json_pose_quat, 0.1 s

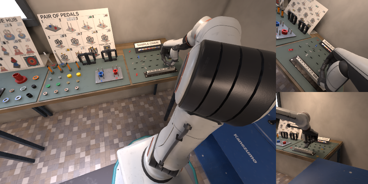R 508 -266 48, 4 5 -100, 99 11 5, 0, tips 24 56 154, 26 75 156, 9 61 100, -14 57 90, -29 55 80. Base. Camera 11 109 510, 59 -21 -78, -36 -93 -1
{"arm": {"position": [0.508, -0.266, 0.048], "rotation": [0.000, -0.667, -0.744, -0.034], "gripper": 0.000, "thumb": [0.024, 0.056, 0.154], "index": [0.026, 0.075, 0.156], "middle": [0.009, 0.061, 0.100], "ring": [-0.014, 0.057, 0.090], "little": [-0.029, 0.055, 0.080]}, "base": [0.000, 0.000, 0.000]}

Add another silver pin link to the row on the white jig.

{"arm": {"position": [0.504, -0.268, 0.047], "rotation": [0.007, -0.665, -0.746, -0.032], "thumb": [0.024, 0.058, 0.153], "index": [0.026, 0.074, 0.155], "middle": [0.009, 0.061, 0.101]}}
